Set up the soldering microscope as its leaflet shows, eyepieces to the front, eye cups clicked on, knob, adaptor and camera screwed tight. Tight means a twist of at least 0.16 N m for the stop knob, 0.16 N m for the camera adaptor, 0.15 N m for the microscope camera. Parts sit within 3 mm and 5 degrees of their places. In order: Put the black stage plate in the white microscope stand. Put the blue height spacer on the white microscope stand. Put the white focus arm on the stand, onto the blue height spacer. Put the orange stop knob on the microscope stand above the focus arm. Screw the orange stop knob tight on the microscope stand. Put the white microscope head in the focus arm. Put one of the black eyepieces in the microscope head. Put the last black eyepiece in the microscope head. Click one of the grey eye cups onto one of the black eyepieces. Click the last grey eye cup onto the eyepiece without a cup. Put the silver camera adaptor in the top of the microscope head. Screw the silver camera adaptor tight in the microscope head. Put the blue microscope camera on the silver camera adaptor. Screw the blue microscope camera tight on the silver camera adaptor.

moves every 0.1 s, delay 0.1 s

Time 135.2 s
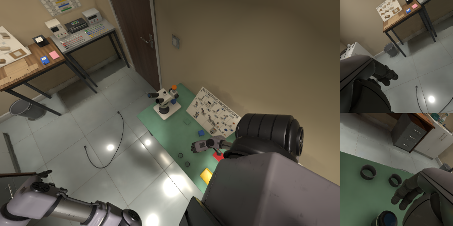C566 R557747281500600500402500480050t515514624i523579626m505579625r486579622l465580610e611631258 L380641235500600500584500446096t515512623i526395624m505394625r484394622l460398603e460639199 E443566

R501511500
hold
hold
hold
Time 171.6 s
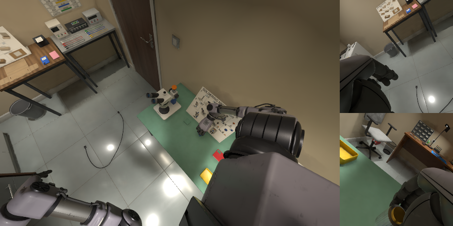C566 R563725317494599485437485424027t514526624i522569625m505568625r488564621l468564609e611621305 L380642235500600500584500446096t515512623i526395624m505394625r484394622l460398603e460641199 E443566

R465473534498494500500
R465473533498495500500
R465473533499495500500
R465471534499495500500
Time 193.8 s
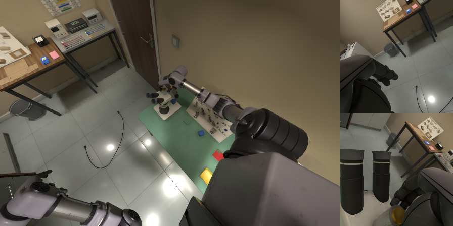C566 R491684381502600502400502507039t516520624i523574625m505574625r487574621l466575609e567631323 L380642235500600500584500446096t515512623i526395624m505394625r484394622l460398603e460641199 E443566

R500498501498449500500
R499498501498450500500
R499499499498461500500
R498498498498481500500
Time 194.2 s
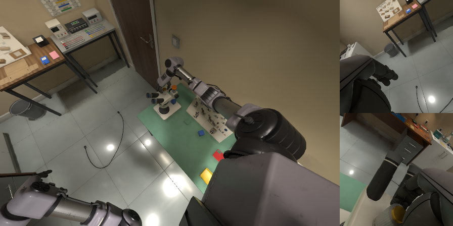C566 R491683382500600502422501438039t516520624i523574625m505574625r487574621l466575609e545623331 L380642235500600500584500446096t515512623i526395624m505394625r484394622l460398603e460641199 E443566

R501499499499494499500
hold
hold
Rt499503500i500498500m500496500r500497500l501496500
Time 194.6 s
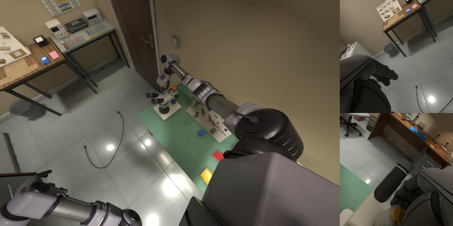C566 R490681382501600501429501430039t516520624i523574625m505574625r487574621l466575609e542620332 L380641235500600500584500446096t515512623i526395624m505394625r484394622l460398603e460639199 E443566

Rt499505500i500496500m500495500r500496500l501494500
Rm500495500r500496500
Rt500504500i500496500m500495500r500496500l501496500
Rt500499500i500496500r500496500
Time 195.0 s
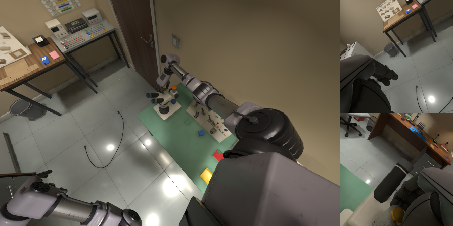C566 R491683382501600501429501430031t515524624i523570625m505569626r487570621l467569609e543622331 L380642235500600500584500446096t515512623i526395624m505394625r484394622l460398603e460641199 E443566

Rt501500500i500501501m500499500r500496500
Rt501513497i500496499m500497498r500496500l501497500
Rt502527492i499489497m500494497
Rt503532488i499485495m500491496
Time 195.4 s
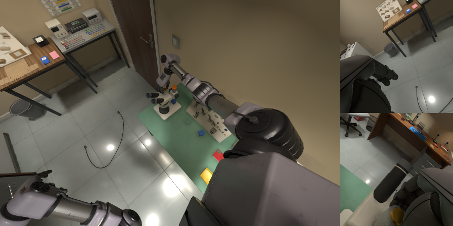C566 R491683382501600501429501430028t515526624i522569625m505568625r488565621l468566609e543622331 L380642235500600500584500446096t515512623i526395624m505394625r484394622l460398603e460641199 E443566

Rt503528490
R499500500500506500500i499485496m500489497r500498500l500499500
R499501500500517500500t503526491m500490497
R500502500501530500500t503522493i499487497m500491497
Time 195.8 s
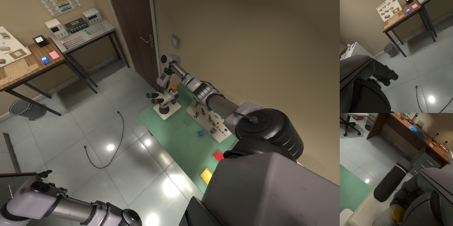C566 R491683382501600501424501435026t514528624i522569625m505568625r488563621l468564609e547624330 L380642235500600500584500446096t515512623i526395624m505394625r484394622l460398603e460641199 E443566

R500502499501542501500t503515496i499492498m500493498
R500502499501548501500
R500502499500552501500i499491498
R500502499500552501500t501516496
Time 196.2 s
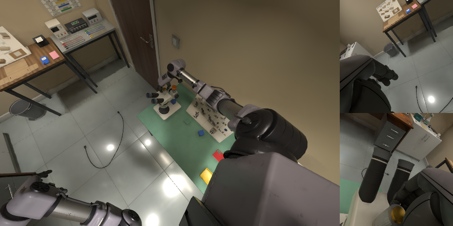C566 R490682382502600501400502492027t515527624i522569625m505568625r488562621l468564609e567630323 L380641235500600500584500446096t515512623i526395624m505394625r484394622l460398603e460639199 E443566

R499502499501552501500
R499502499502553501500t501517495
R499502499502553501500
R499502500501552500500
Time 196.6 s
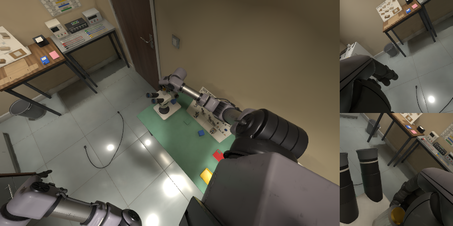C566 R491683381501600500423501564027t514526624i522568625m505567625r488562621l468564609e568641309 L380642235500600500584500446096t515512623i526395624m505394625r484394622l460398603e460641199 E443566

R499502500501553500500
R499502500501551500500t504518495
R499502500501552500500
R499502500501552499500t504519495
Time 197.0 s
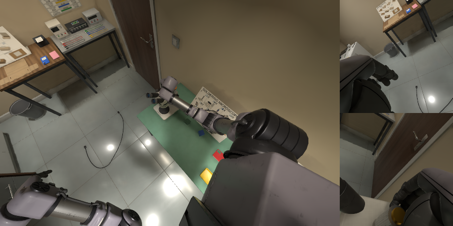C566 R490682382500600500490500599027t513526624i522568625m505567625r488562621l468564609e549644300 L380641235500600500584500446096t515512623i526395624m505394625r484394622l460398603e460639199 E443566

R499502500501553499500
R499502500500552499500
R499502500500553499500t505519495
R499501500500548499500
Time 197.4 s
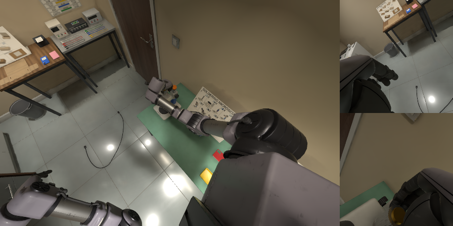C566 R490682382500600501563500578027t513526624i522568625m505567625r488562621l468564609e528638303 L380641235500600500584500446096t515512623i526395624m505394625r484394622l460398603e460639199 E443566

R500501500500540499500
R500501500500528499500
R500501500500513499500
hold
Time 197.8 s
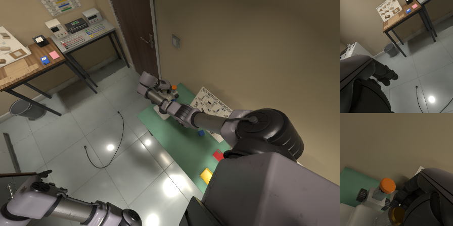C566 R490683381501600501593499537027t514526624i522568625m505568625r488562621l468564609e518632308 L380642235500600500584500446096t515512623i526395624m505394625r484394622l460398603e460641199 E443566

hold
hold
Rt502509498i500496499m500496499
R500500501500498500500t500499500i500499500m500499500
R500499501500496500500i500501500m500501500r500501500l500501500
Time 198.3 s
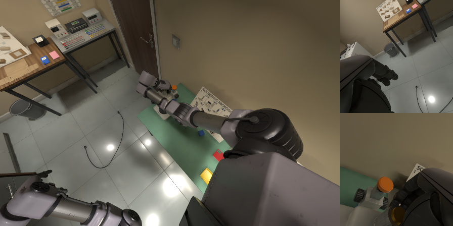C566 R490683381501600501593499537028t514526624i522569625m505568626r488562621l468564609e519632308 L380642235500600500584500446096t515512623i526395624m505394625r484394622l460398603e460641199 E443566

R500500501500491500500
R500500501499474500500t500500499i500501500m500501500r500502500l500502500
R501500500499458500500t500499500i500501500m500501500r500502500l500502500
R501501499500451499500t500495500i500505500m500505500r500505500l499505500
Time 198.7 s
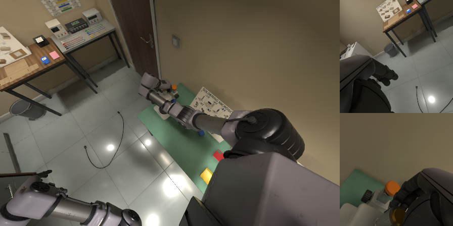C566 R490683382500600500573500569032t514523624i523570625m505570626r488564621l468566609e527639304 L380642235500600500584500446096t515512623i526395624m505394625r484394622l460398603e460641199 E443566

R501500499500449499500t501495500i500504500m500505499r499509500l498508500
R501500499500448500500t501496500i500502500m500503499r499508500
R501500500500448500500t501499500l499505500
R500500500499449500500r500502500
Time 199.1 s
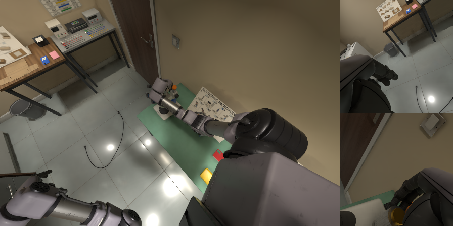C566 R491683381502600501504499600040t515519624i523574625m505574625r487573621l466574609e547646300 L380642235500600500584500446096t515512623i526395624m505394625r484394622l460398603e460641199 E443566

R500500500499449501500
R501500500499448501500
R501500500499448501500
R500500501499449501500
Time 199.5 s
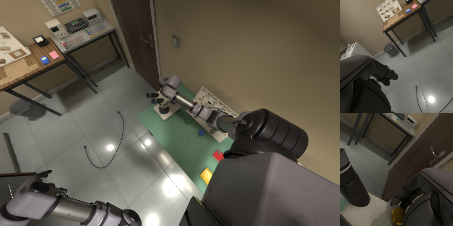C566 R490682382502600501433500575040t515519624i523574625m505574625r487574621l466575609e566640309 L380641235500600500584500446096t515512623i526395624m505394625r484394622l460398603e460639199 E443566

R500500501499449500500
R500499501499449500500
R500499501498449500500
R500499501498449501500
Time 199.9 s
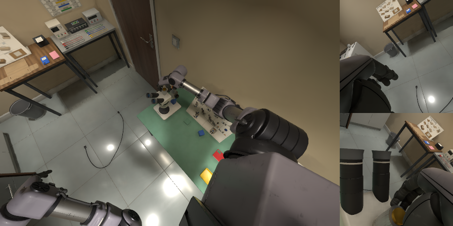C566 R491684382502600502400502508040t515519624i523574625m505574625r487574621l466575609e568632321 L380642235500600500584500446096t515512623i526395624m505394625r484394622l460398603e460641199 E443566

R500499501498448501500
R500499501499449500500
R499499500499451499500
R499498499498468499500
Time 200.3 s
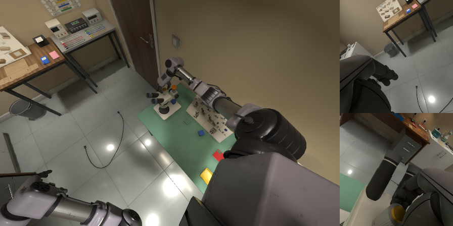C566 R490682382500600502422502437040t515519624i523573625m505574625r487574621l466575609e547623331 L380641235500600500584500446096t515512623i526395624m505394625r484394622l460398603e460639199 E443566

R499498498
hold
hold
R500500500500500500500
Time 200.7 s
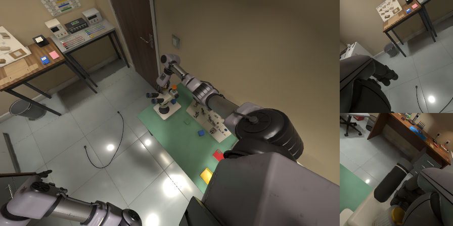C566 R490681382501600501429501430040t515519624i523573625m505574625r487574621l466575609e542620332 L380641235500600500584500446096t515512623i526395624m505394625r484394622l460398603e460639199 E443566

R500500500
Rt500503500i500497500m500497500r500497500l501496500
Rt500507500i499493500m500494500r501494500l502492500
Rt500510500i499490500m500491500r501491500l502490500
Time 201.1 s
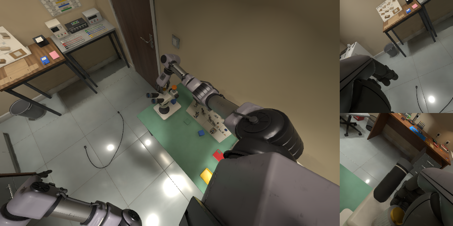C566 R491683382501600501428501430034t515522624i523571625m505571625r487571621l467571609e543622331 L380642235500600500584500446096t515512623i526395624m505394625r484394622l460398603e460641199 E443566

Rt500510500i500495500m500491500r500496500l501495500
Rt500498500i500500499m500496500r500496500l501496500
Rt501512497i499492498m500499499r500496500
Rt502524492i499485496m500496498
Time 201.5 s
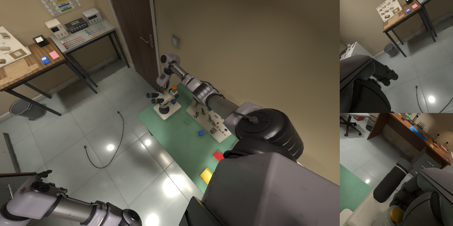C566 R491683382501600501428501430029t515524625i522568625m505567626r488564621l468564609e543622331 L380642235500600500584500446096t515512623i526395624m505394625r484394622l460398603e460641199 E443566

Rt502526492m500495498l500499500
R500501500500506500500i499484496m500493498r500498500l500498500
R500502500500517500500t503525492
R501503500501530500500t504527491i499483495m500492497
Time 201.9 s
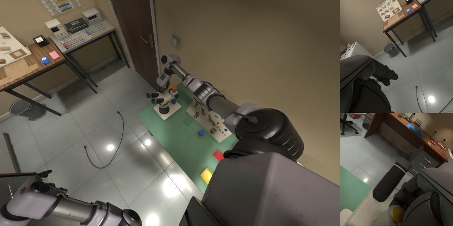C566 R491683382501600501421501439026t514526624i522568626m505567625r488561621l469562609e547624330 L380642235500600500584500446096t515512623i526395624m505394625r484394622l460398603e460641199 E443566

R501504500501544500500t504530489i498481494m500491497
R501504499501552501500t504533487i498479493m500490496
R502505499501554501500t505533487
R501505498500554501500i498479493
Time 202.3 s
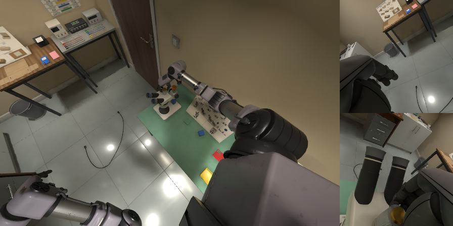C566 R491683382502600501400502506026t514527624i522568626m505567625r488561621l469562609e568632322 L380642235500600500584500446096t515512623i526395624m505394625r484394622l460398603e460641198 E443566

R501506498501555501500
R501507498501556501500
R500507498501554500500
R500507498501555500500
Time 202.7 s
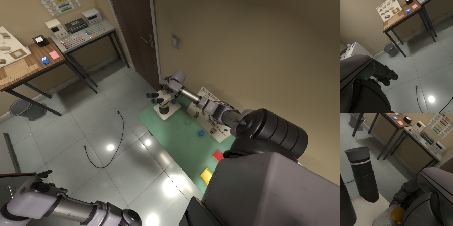C566 R491684381500600500436500577026t514527624i522568626m505567625r488561621l469562609e566642308 L380642235500600500584500446096t515512623i526395624m505394625r484394622l460398603e460641199 E443566

R500507498501554500500
R499507498500555499500
R499507498500556499500
R499507498500556499500
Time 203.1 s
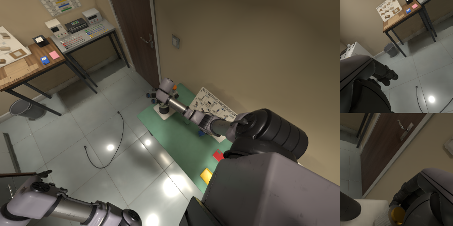C566 R491684381500600501511499599026t513527624i522567625m505567625r488561621l469562609e546646299 L380642236500600500584500446096t515512623i526395624m505394625r484394622l460398603e460641199 E443566

R499507498500556499500
R499506499500550499500
R499506499500542499500
R499506499500533500500
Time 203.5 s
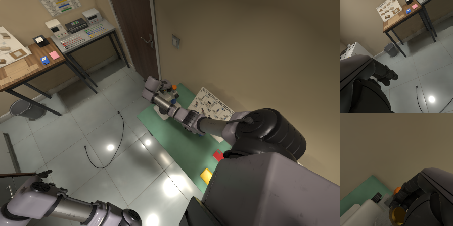C566 R490684382500600501575499566025t511527624i522567625m505567625r488561621l469562609e526639303 L380642235500600500584500446096t515512623i526395624m505394625r484394622l460398603e460641199 E443566

R499506499499527500500
R499506499499521500500
R499506499499515500500
R499506499499509500500t512533487
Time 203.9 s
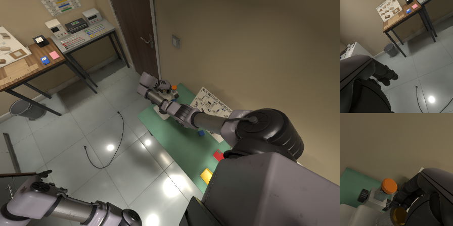C566 R490684382501600501592499540025t508528623i522567625m505569625r488561621l469562609e519633308 L380642235500600500584500446096t515512623i526395624m505394625r484394622l460398603e460641199 E443566

R499506498499505500500
Rt514532487m500488496
hold
hold
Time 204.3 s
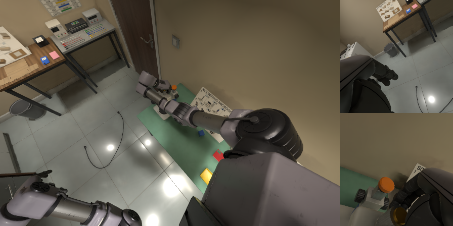C566 R490684382501600501593499536025t509528623i522567625m505569625r488561621l469562609e518631309 L380642235500600500584500446096t515512623i526395624m505394625r484394622l460398603e460641199 E443566

R500506498500504500500t514532487
R500506499500507500500
R499506499499507501500
R500506499499505501500t515533487
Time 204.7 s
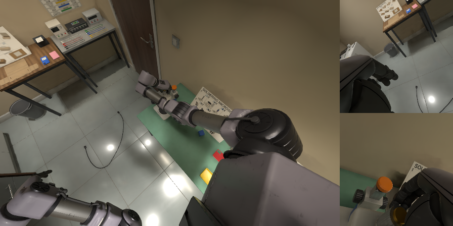C566 R490684382501600501595499530025t509528623i522567625m505569625r488561621l469562609e516630310 L380642235500600500584500446096t515512623i526395624m505394625r484394622l460398603e460641199 E443566

hold
R500506499499502500500
hold
hold
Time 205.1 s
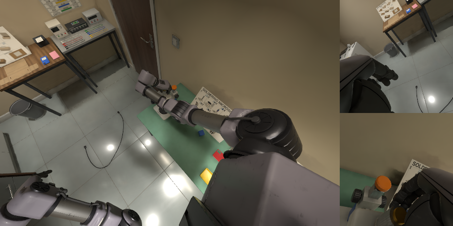C566 R490684382501600501596499528025t510528623i522567625m505568625r488561621l469562609e516629310 L380642235500600500584500446096t515512623i526395624m505394625r484394622l460398603e460641199 E443566

R500506498500496500500t512525492i498484496m500491498
R500505498500492500500t504509498i499495499m500497499
R501503498499494501500t499500500i500500499m500501500
R501501499t499499500i500500499r500501500l500501500
